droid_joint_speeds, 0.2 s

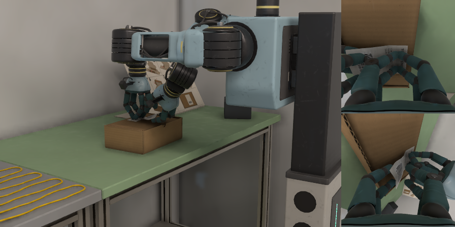R joints 102 0 -114 112 59 -101 122, 428 -17 106, 68 -34 -65, 70 1 72, 22, tips 18 -16 132, 19 22 130, -19 22 130, -19 -12 131. L joints 90 4 -96 67 92 -84 -117, 509 -28 89, 0 1 -100, 100 0 0, 0, tips 19 4 129, 19 -5 130, -19 -6 130, -19 3 129. Torso joints 735. Base. Camera -431 1225 417, 53 -82 -20, -84 -54 0

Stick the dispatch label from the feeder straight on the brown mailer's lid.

[-0.01, -0.02, 0.01, 0.06, 0.01, -0.06, 0.07, 0.80, 0.000, 0.000, 0.000, 0.000, 0.000, 0.000, 0.000, 0.000, 0.000, 0.000, 0.000, 0.000, 0.01, 0.01, 0.00, 0.03, 0.00, 0.00, 0.02, 1.00, 0.000, 0.000, 0.000, 0.000, 0.000, 0.000, 0.000, 0.000, 0.000, 0.000, 0.000, 0.000, 0.000, 0.000, 0.000, 0.00]
